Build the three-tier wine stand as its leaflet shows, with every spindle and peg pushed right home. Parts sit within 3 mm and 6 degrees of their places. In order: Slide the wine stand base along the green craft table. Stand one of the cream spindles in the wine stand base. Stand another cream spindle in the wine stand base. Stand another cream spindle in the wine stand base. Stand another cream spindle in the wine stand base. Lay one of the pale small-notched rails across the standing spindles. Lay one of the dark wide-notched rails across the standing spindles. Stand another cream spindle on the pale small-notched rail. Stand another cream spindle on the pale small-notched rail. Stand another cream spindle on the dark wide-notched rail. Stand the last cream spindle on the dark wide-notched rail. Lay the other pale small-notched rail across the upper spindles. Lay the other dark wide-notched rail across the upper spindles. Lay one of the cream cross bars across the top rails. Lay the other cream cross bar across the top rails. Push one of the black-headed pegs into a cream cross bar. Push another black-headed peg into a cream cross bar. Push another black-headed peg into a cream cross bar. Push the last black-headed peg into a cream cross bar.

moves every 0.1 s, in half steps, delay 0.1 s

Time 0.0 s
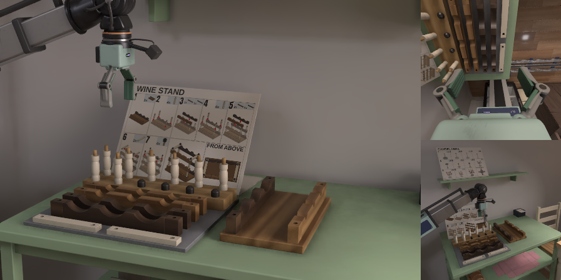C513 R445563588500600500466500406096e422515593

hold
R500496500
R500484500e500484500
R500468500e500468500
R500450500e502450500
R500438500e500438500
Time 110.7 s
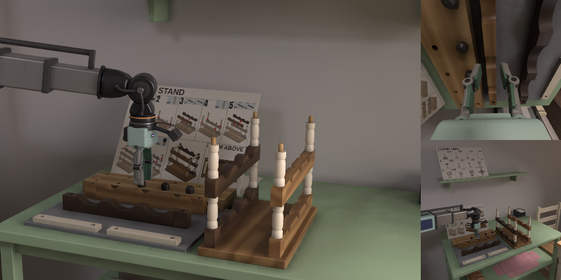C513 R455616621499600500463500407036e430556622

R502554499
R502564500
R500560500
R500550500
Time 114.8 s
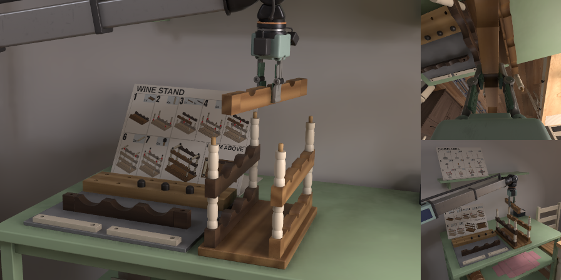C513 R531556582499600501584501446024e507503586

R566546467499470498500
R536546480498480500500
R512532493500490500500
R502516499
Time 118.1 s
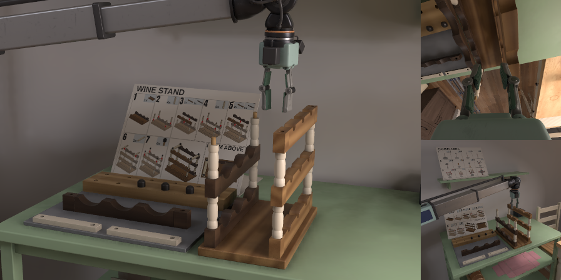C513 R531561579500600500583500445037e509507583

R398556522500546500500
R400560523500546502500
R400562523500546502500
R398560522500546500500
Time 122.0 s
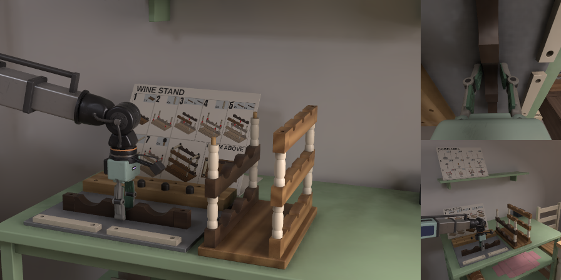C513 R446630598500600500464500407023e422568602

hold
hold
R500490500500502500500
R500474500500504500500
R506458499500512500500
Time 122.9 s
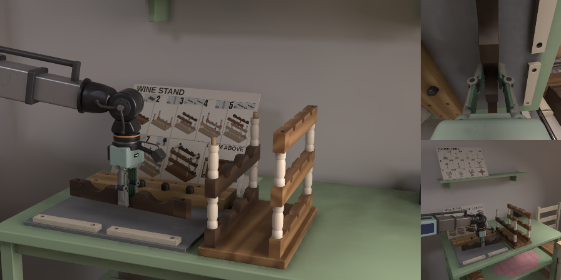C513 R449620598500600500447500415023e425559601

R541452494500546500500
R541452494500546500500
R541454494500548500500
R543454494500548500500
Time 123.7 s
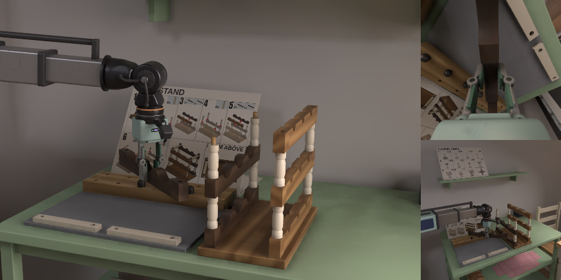C513 R464604595500600501410500456023e439546599

R543456494500546500500
R541456494500546500500
R541456494500548500500
R543456494500548500500
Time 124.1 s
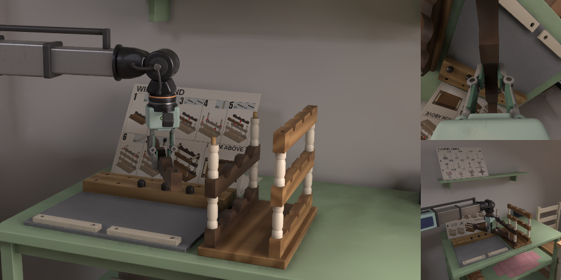C513 R471597594500600501402500483023e446539598

R543454494500548500500
R543456494500546500500
R543456494500546500500
R543454494500546500500
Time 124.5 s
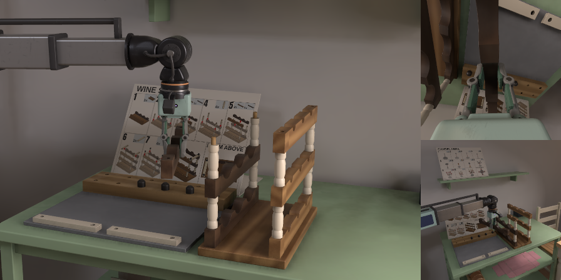C513 R478589593500600501401500511023e454533597

R547452493500546500500
R556440491500538500500
R571424489500524500500
R586412486
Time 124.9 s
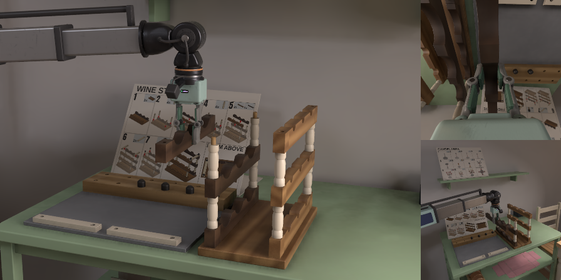C513 R486581592500600501405500532023e460527596

R594404486
R598412485
R600426485
R587460488
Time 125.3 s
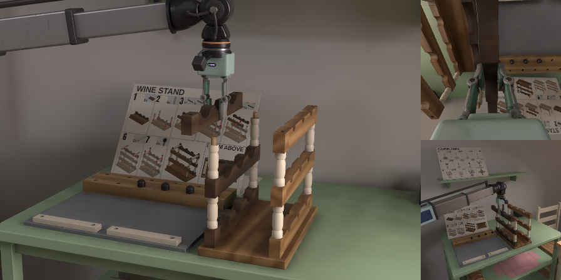C513 R504564589500600501406499535023e480511592

R560498492
R530520497
R509520498
hold
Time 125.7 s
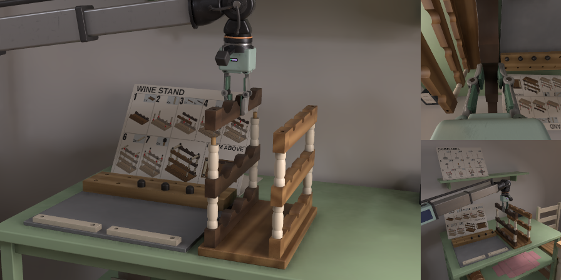C513 R512565588500600501406499535023e487511591

hold
hold
hold
R500508500
R501516502
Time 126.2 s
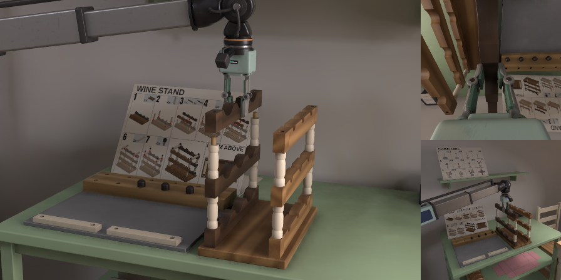C513 R512566588500600501406500535023e487512591

R501522502
R502522500
R500522500
R498522500
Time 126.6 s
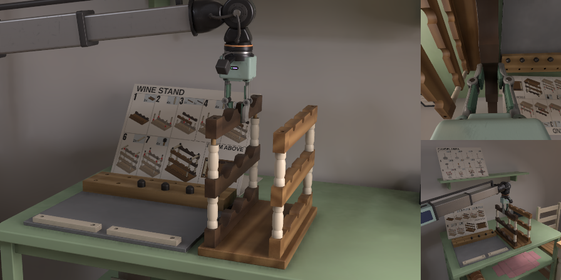C513 R512570588500600501406500535023e487516591

R498522500
R500518500
R500512500
hold
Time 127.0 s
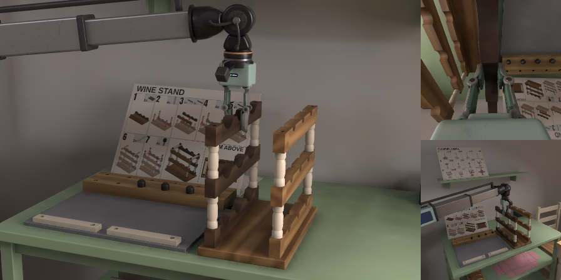C513 R512573588500600501406500535023e487518591

hold
hold
R500500500
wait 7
R500500500500500500515
hold
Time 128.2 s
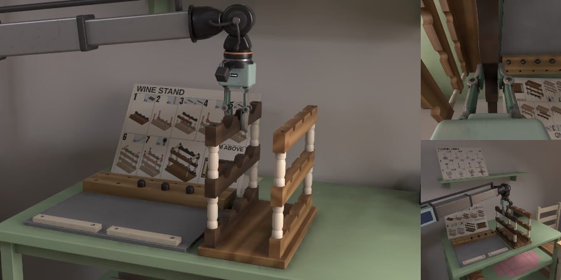C513 R512573588500600501406500535023e487518591

hold
hold
R500496500
R500482500
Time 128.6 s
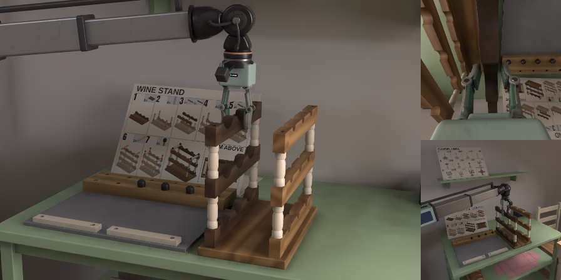C513 R512573588500600501406500535039e487518591

R498462500
R493434496500492500500
R483418492500484500500
R465430483500470500500
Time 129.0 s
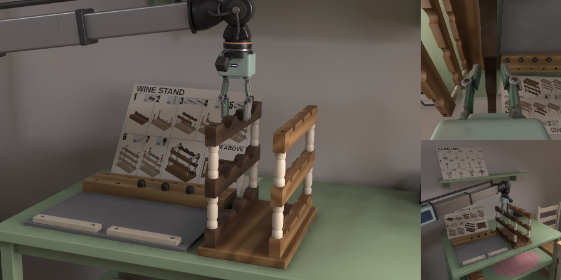C513 R511565588500600501405500533039e487513591

R446456476500462500500
R435486472500456500500
R431502471500454500500
R431514471500452500500
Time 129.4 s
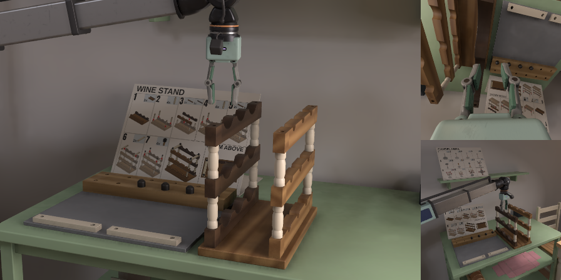C513 R502558584500600501401500511039e480505588

R431520471500452500500
R433526471500452500500
R433528471500454500500
R433530471498454500500
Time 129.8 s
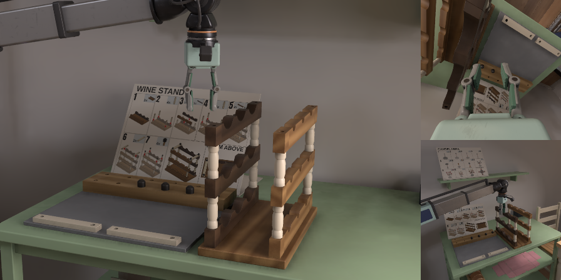C513 R491562579500600501402500483038e468508584

R433534471498454500500
R433540471500454500500
R435546472500454502500
R439556473500452502500
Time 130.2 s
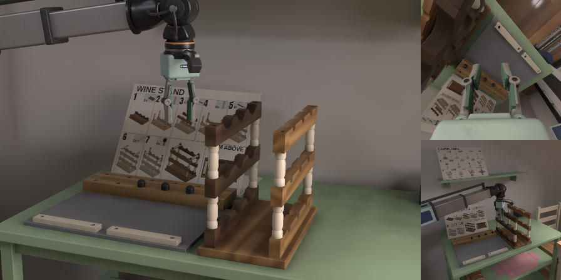C513 R479568574500600501410500457038e456513581

R442566476500452500500
R444582476500454500500
R448594479500454500500
R453608480500454500500
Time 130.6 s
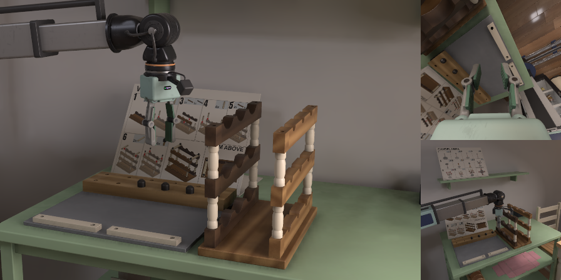C513 R468582569500600501428500431039e444527576

R461618484500454500500
R468626486500458500500
R476630490498460500500
R483628494498464500500
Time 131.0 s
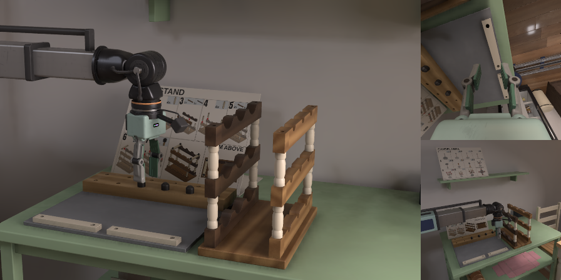C513 R462603567500600501448500414039e438545574

R488618497498470500500
R494596499500478500500
R498570500500484500500
R500540500
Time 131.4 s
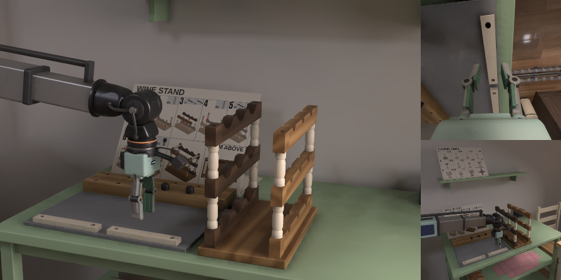C513 R461621567500600500462500408039e437560574

hold
hold
hold
R500516500
R500532500
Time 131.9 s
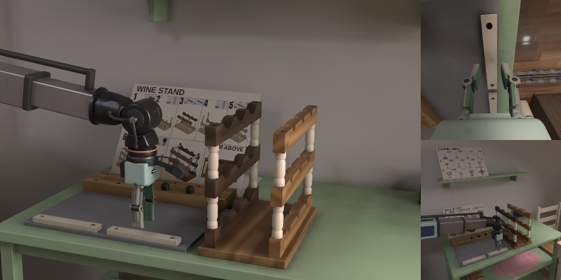C513 R461623567500600500463500407039e437562574

R500544498
R500542498
R500526500
R500514500
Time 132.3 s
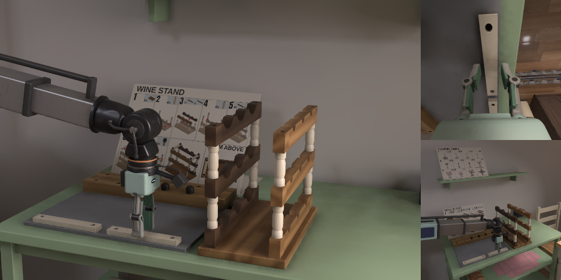C513 R461629566500600500463500407039e437567574

hold
hold
hold
R500500500500500500461
hold
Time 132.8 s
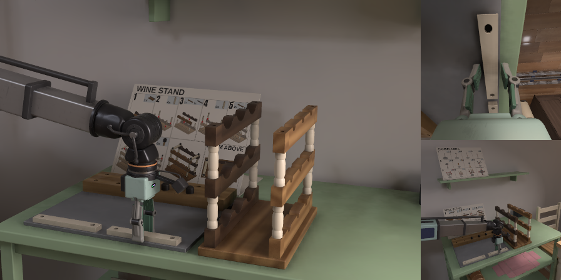C513 R461631566500600500463500407039e437569574

hold
hold
hold
hold
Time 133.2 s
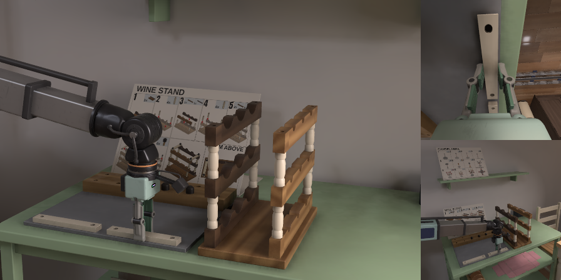C513 R461631566500600500463500407025e437569574

R498496500
R500482500
R500460502
R501430502
R501404502
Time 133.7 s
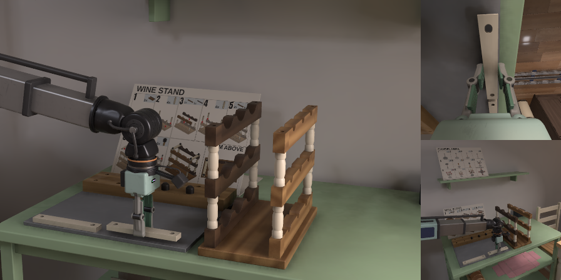C513 R461625567500600500463500407025e437564574

R503384503
R507374504
R511370507
R516368510
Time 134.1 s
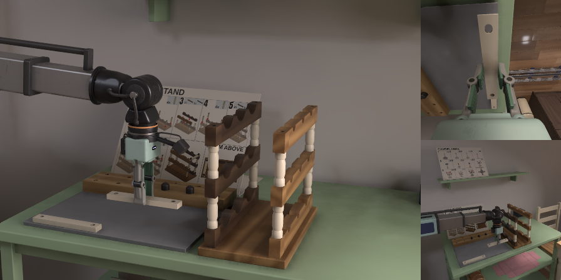C513 R461607567500600500463500407025e437551575

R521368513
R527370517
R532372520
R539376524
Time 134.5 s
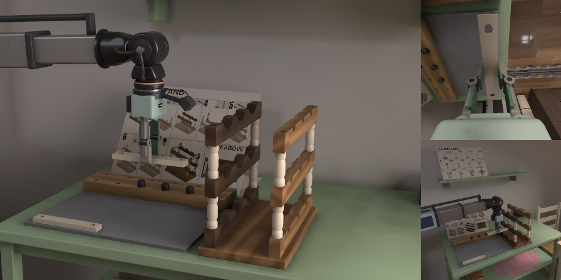C513 R466582570500600500463500407025e442527577

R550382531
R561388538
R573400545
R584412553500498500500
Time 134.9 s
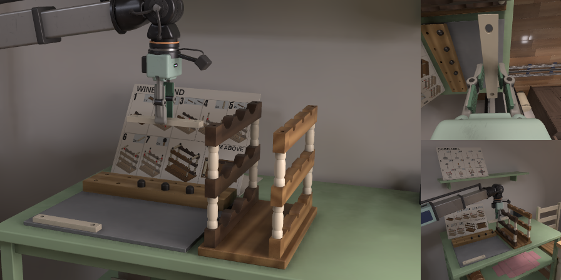C513 R475562576500600500463500407016e451509582

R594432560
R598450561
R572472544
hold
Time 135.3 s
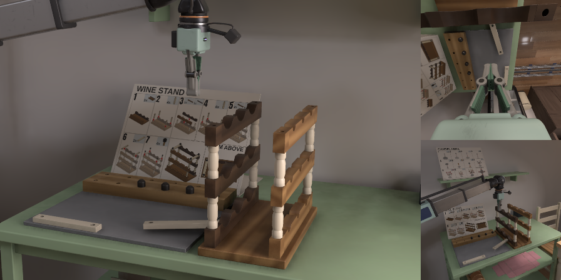C513 R491552585500600499464499407000e467501590

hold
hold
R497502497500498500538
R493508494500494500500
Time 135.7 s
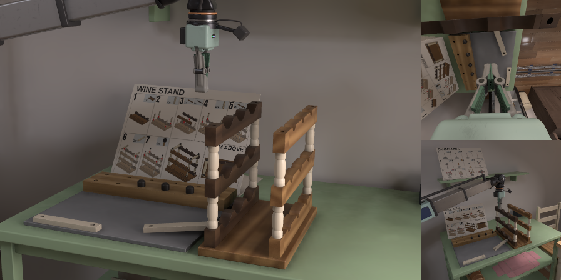C513 R492552586500600500464500407000e468500591

R486538488500490498500
R483574484500486498500
R481606483499482496500
R480622483499482496500
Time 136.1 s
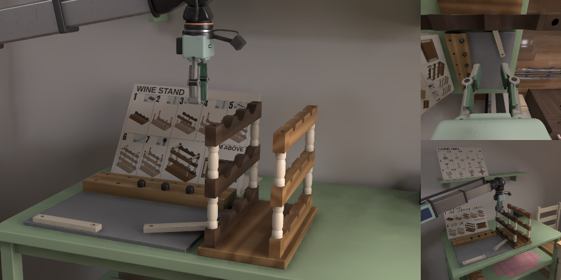C513 R490560584501600500470500405038e466505589

R480626483499482496500
R480626483501482496500
R480626483501480496500
R480626483499480496500
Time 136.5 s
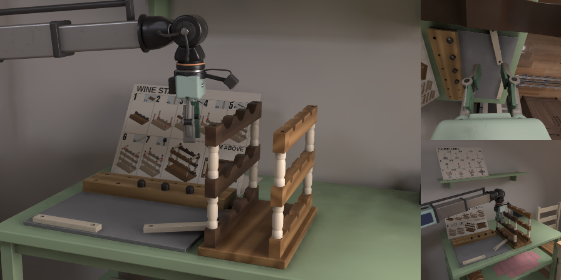C513 R486584581503600500482501402038e460528586

R480626481499480496500
R480626483499482498500
R481622483500484498500
R483614486500484498500
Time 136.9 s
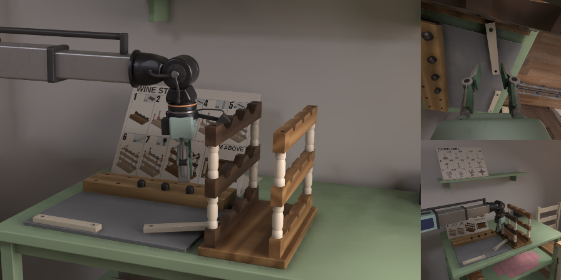C513 R483606578505600500493501400038e455547583

R488594489500488498500
R493570494500492498500
R497540497
R498518500
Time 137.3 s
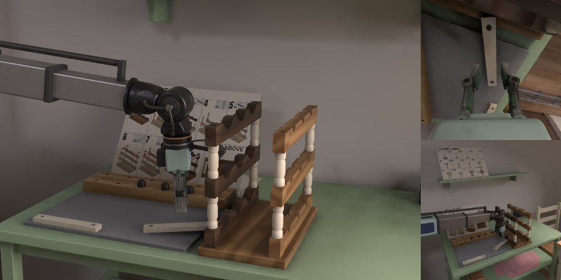C513 R481619577506600501499501400038e454558582

hold
hold
hold
R502520500498500500500
R502538500496500499500
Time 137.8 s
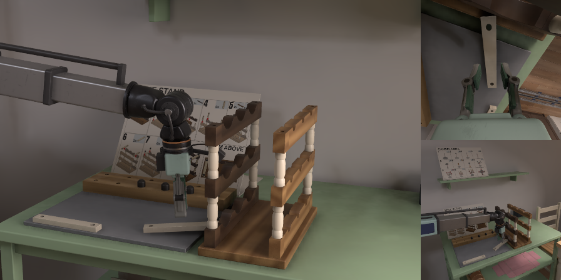C513 R481620576506600501499501400038e453560582

R501552502496500501500
R500548500
R500534500498500500500
hold
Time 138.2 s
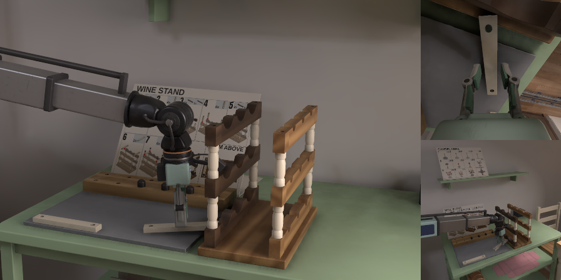C513 R481627577506600499499499400038e454566583

hold
hold
R500500500500500500462
hold
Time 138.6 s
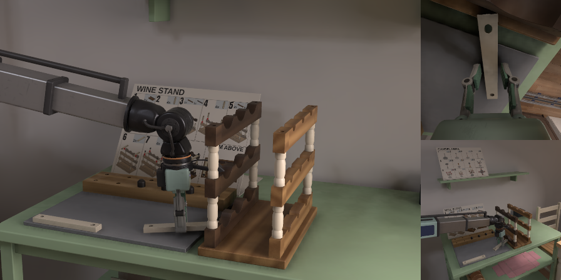C513 R481629577506600499499499400038e454568583

hold
hold
R498498501
R486490507
